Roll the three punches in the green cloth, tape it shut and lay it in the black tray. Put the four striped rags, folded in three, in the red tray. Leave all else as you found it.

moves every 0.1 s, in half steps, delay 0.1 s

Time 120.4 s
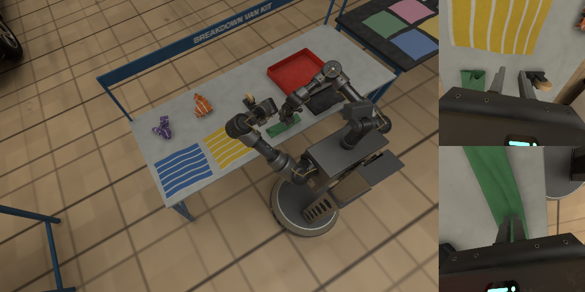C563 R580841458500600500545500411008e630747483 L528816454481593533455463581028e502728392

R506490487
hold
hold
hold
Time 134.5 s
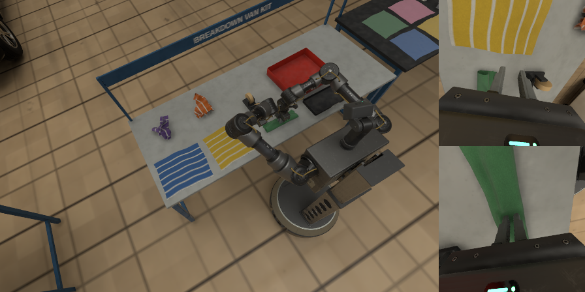C563 R574846469500600499546500411010e629753485 L528816454481593533455462581028e502728392

R494502513
R493504514
R493504512
R495504510
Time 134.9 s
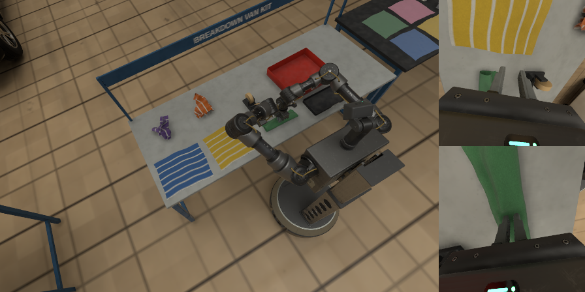C563 R573846472500600499545499411010e629753485 L528816454481593533455463581028e502728392

R494502513
R494502513
R494504513
R494504513
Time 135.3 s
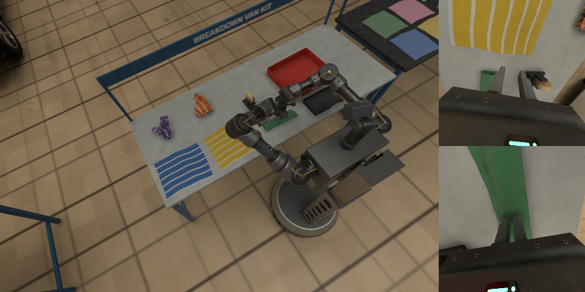C563 R572846474500600499546499411010e628753485 L528816454481593533455463581028e502728392

R494502513
R494502513
R493502512
R495504510
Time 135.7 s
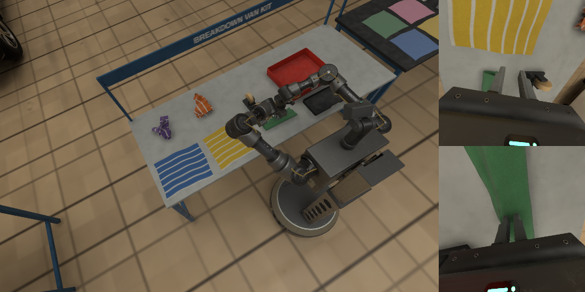C563 R571846477500600499546499411010e628754484 L528816454481593533455462581028e502728392

R495504510
R494502513
R494502513
R494504513
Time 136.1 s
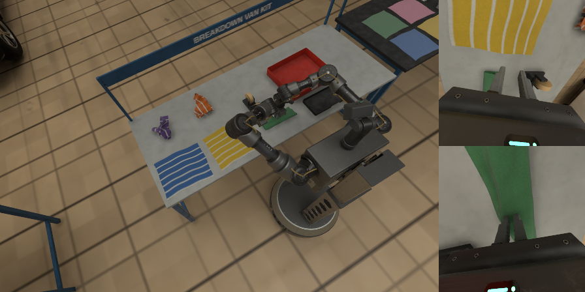C563 R570846479500600499546499411010e627754484 L528816454481593533455462581028e502728392

R493504512
R495502510
R497502509
R497502507
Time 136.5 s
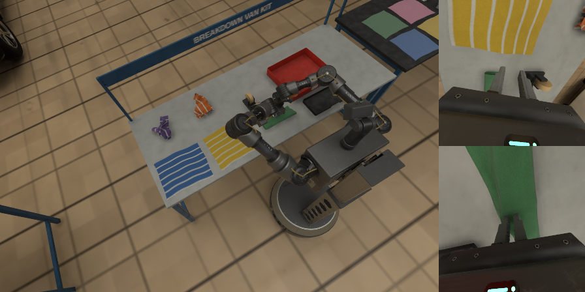C563 R568846481500600499545499411010e626755483 L528816454481593533455462581028e502728392

hold
hold
hold
R500498500500500500514
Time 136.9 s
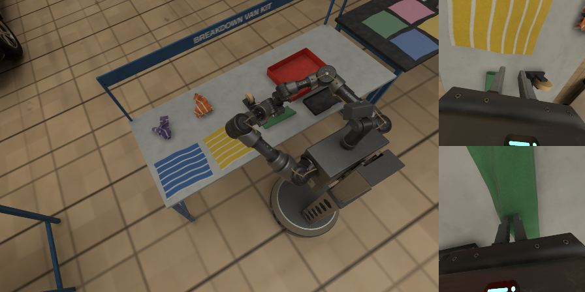C563 R568846482500600499545499411010e626755483 L528816454481593533455462581028e502728392

R500494500503502501500
R498490501
R500484500
R500484500
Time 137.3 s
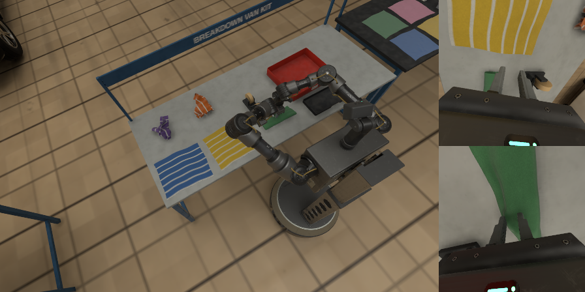C563 R568845482500600501545501411024e626754483 L528816454481593532455463581028e502728392

R501486502
R502488503
R507488507
R510488512
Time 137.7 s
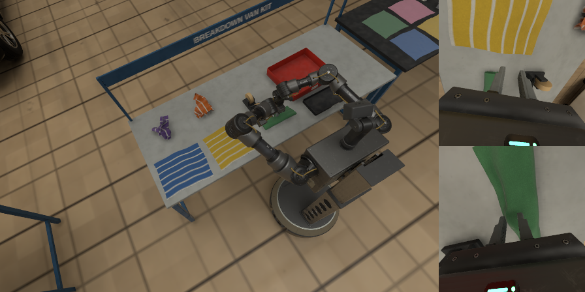C563 R568842483500600501545501411024e627752483 L528816454481593533455463581028e502728392

R514490517
R520490523
R523492528
R525492531
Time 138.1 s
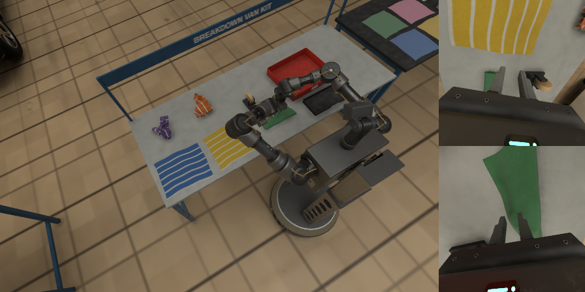C563 R572840487500600501545501411024e630750485 L528816454481593533455463581028e502728392

R530492535
R532494539
R533496540
R527496535
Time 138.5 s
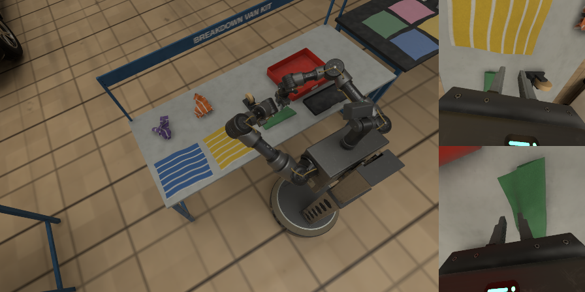C563 R578838494500600501545501411024e636749488 L528816454481593533455463581028e502728392

R523498528
R513498516
hold
hold
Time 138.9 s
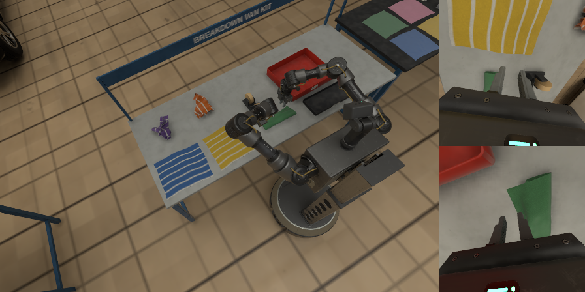C563 R582838499500600500545501411024e640749491 L528816454481593532455463581028e502728392

hold
R499500498500492500504
R498500497500482500500
R496500493500472500500e493490493
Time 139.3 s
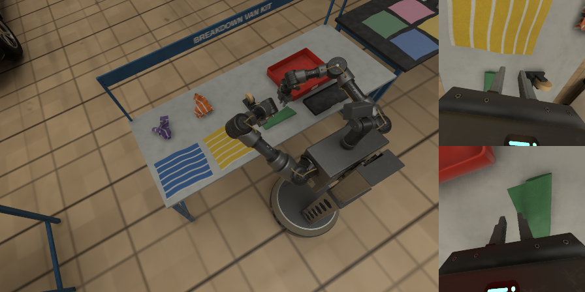C563 R581838499500600501548501412024e640749491 L528816454481593532455463581028e502728392

R495500492500466500500e492488491
R495500492500462500500e492488491
R496500493500460500500
R496500493500460500500
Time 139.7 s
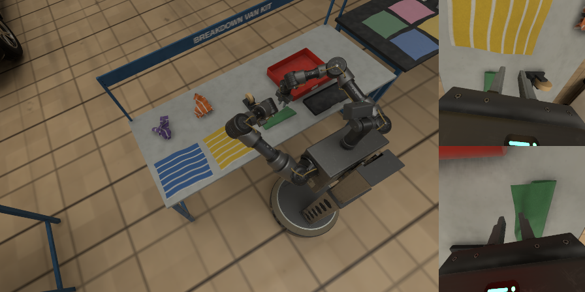C563 R580838497500600500568500427028e638747489 L528816454481593533455463581028e502728392

R495502492500460500500
R495500492500460500500
R496500493500460500500
R496500493500460500500
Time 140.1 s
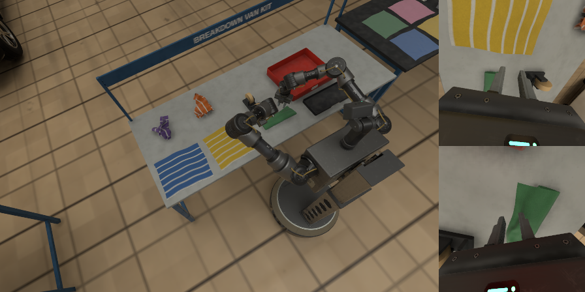C563 R579838496500600500587500450028e637745488 L528816454481593532455463581028e502728392

R496500493500460500500
R493500493500462500500
R493502493500462500500
R493502493500460500500
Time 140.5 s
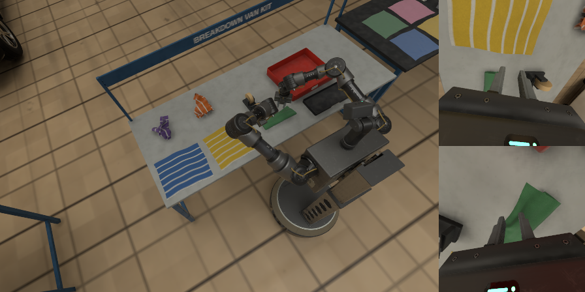C563 R578838494500600500597500477028e636744486 L528816454481593532455463581028e502728392

R496502493500460500500
R496502493500460500500e492486488
R496502493500460500500
R495502492500466500500
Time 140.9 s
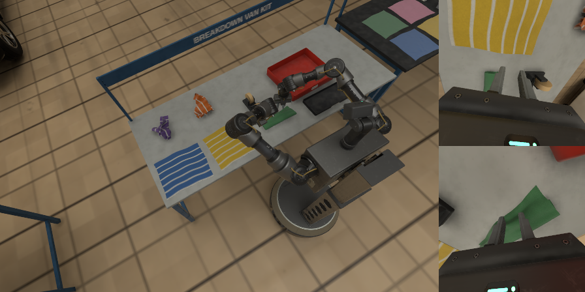C563 R577839493500600500600500506028e634742484 L528816454481593532455463581028e502728392

R495506492500470500500
R494510494500472500500
R495514496500474500500
R496518493500476500500
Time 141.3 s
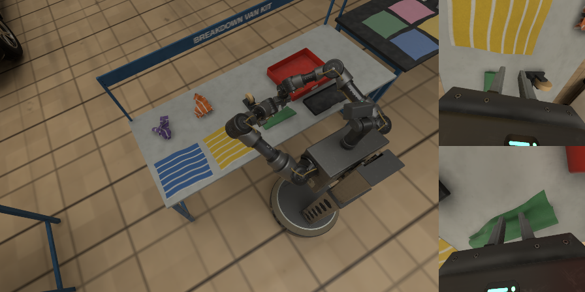C563 R576840492500600500596500528028e632741482 L528816454481593532455463581028e502728392

R495520492500476500500e494522506
R496518493500480500500
R496512498498486501500
hold
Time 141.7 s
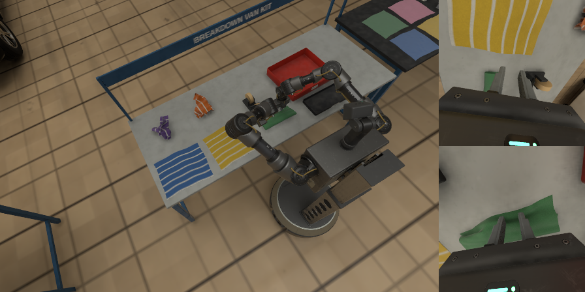C563 R575844490500600500590500543028e631745483 L528816454481593532455463581028e502728392

R500502500
hold
hold
R497500499
R493504497
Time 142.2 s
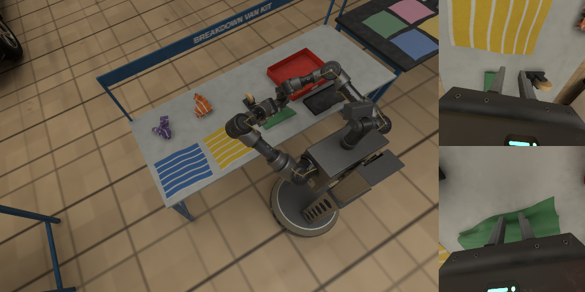C563 R574845490500600500590500544028e630745483 L528816454481593533455463581028e502728392

R489508498
R489512498
R493514497
R497514499
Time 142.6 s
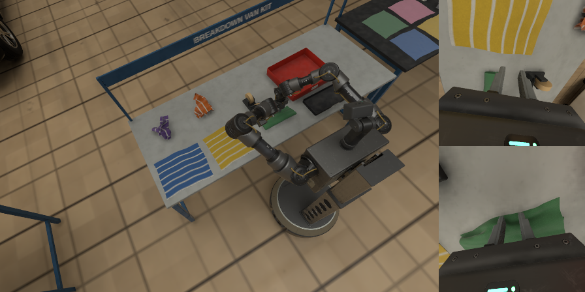C563 R572847490500600500590500544028e629747482 L528816454481593533455463581028e502728392

R500512500
R500510500
hold
R500502500
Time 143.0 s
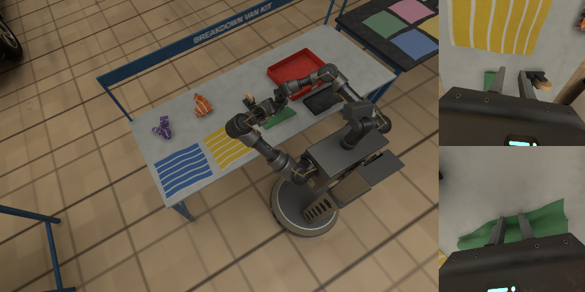C563 R572849490500600500590500544028e628749482 L528816454481593533455463581028e502728392

hold
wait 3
R500504500
R500506500
R500506500
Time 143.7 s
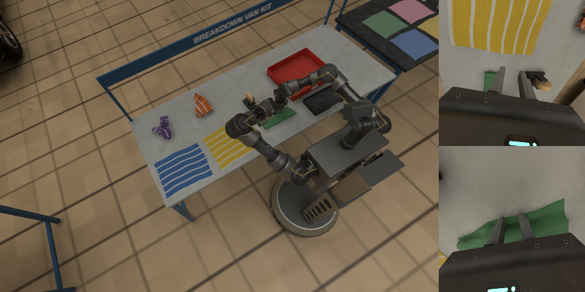C563 R572850490500600500590500544028e628749483 L528816454481593533455463581028e502728392

R500506500
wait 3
R500506500500500500497
R500506500500500500496
R500506500500500500508
R500506500500500500497
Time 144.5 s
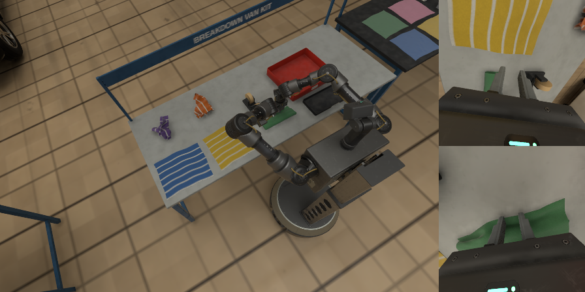C563 R572850490500600500590500544025e627749482 L528816454481593533455462581028e502728392

hold
hold
R502506499500498500497
hold
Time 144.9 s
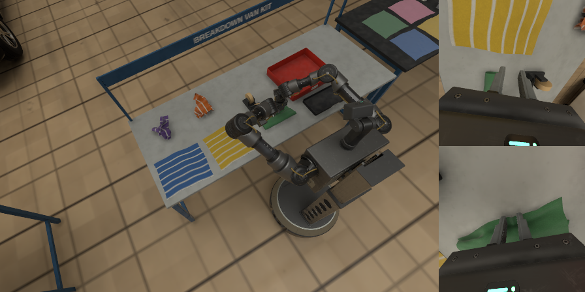C563 R572850490500600500590500544022e627749482 L528816454481593533455462581028e502728392

R502506499500500500497
hold
R500506500500500500497
hold
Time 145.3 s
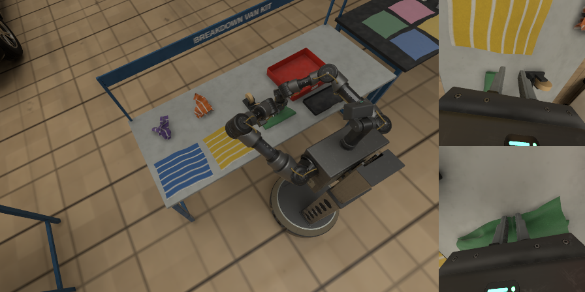C563 R572850490500600500589500545017e628749483 L528816454481593533455462581028e502728392

R500506500500500500497
hold
R500506500500500500497
hold
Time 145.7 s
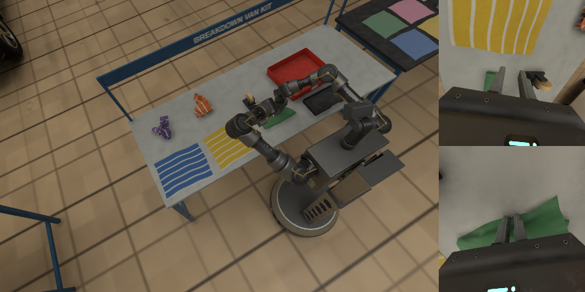C563 R572850490500600500589500545011e627749482 L528816454481593533455462581028e502728392

R502506499500500500497
hold
hold
hold
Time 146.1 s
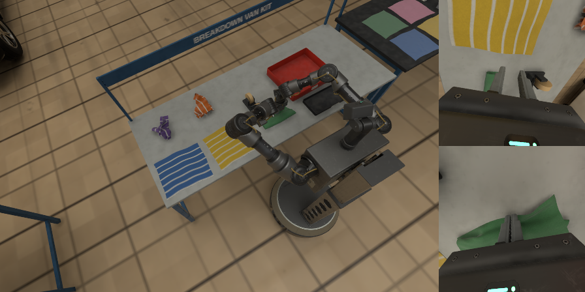C563 R572850490500600501589500545002e628749483 L528816454481593533455462581028e502728392

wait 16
R500498500
R499494503
R499486503
R499480503
R500474500
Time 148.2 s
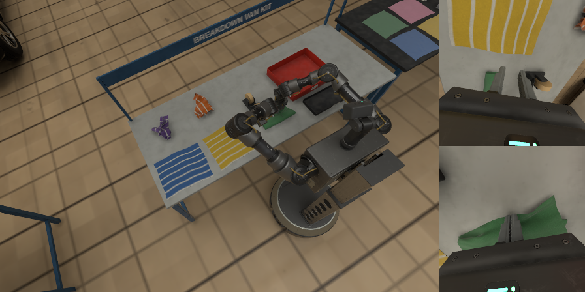C563 R572848490500600500589500545002e628748482 L528816454481593532455463581028e502728392

R499474498
R499476498
R497476499
R499476498
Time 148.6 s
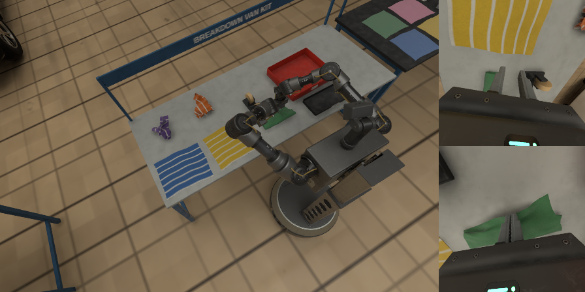C563 R572843490500600501589500545002e629745482 L528816454481593533455463581028e502728392

R500476496
R500476493
R502478492
R502482492
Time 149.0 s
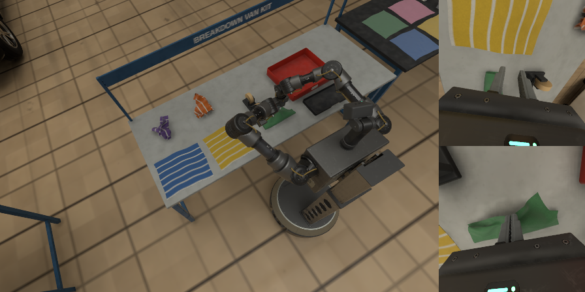C563 R572837489500600501589500545002e629742480 L528816454481593532455463581028e502728392

R502488492
hold
hold
R500498500
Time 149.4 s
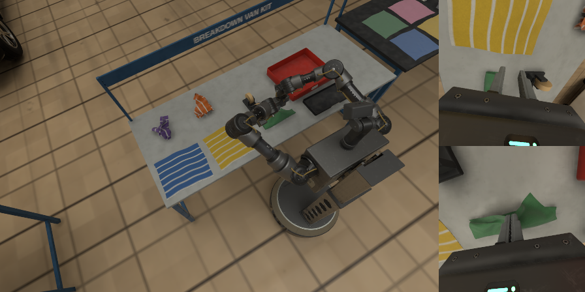C563 R572835488500600501589500545002e630740480 L528816454481593533455463581028e502728392

hold
hold
hold
R499500503
R497500507
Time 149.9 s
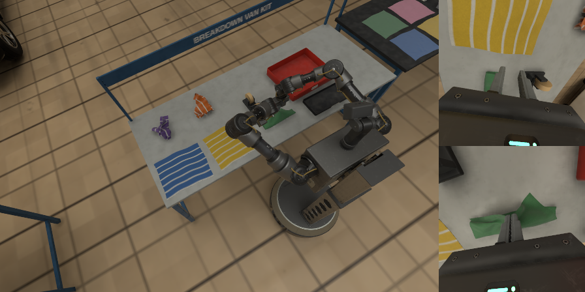C563 R572835488500600501589500545002e630740480 L528816454481593533455463581028e502728392

R495500508
R494500509
R494500509
R492500510
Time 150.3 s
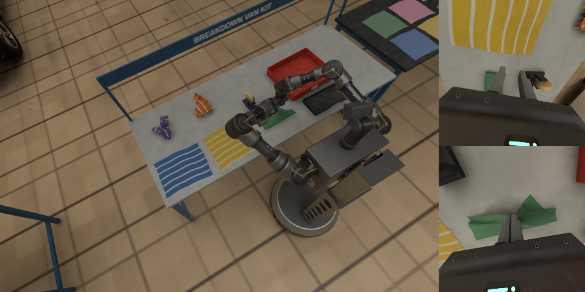C563 R571835489500600500589500545002e629740480 L528816454481593533455463581028e502728392

R495500510
R495498510
R493498512
R492500510
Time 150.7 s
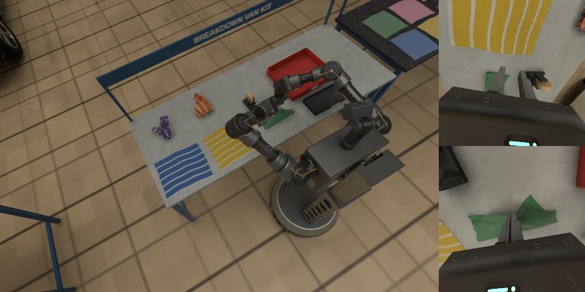C563 R570835491500600500589500545002e628741479 L528816454481593533455463581028e502728392

R494500509
R496500505
hold
hold
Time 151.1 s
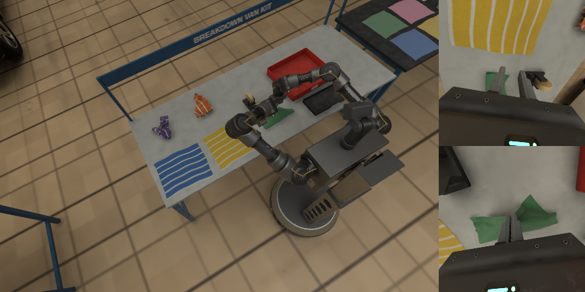C563 R568835493500600500589500545002e627742478 L528816454481593533455463581028e502728392

R499504503
R495508503
R493514504
R492518505e492526505
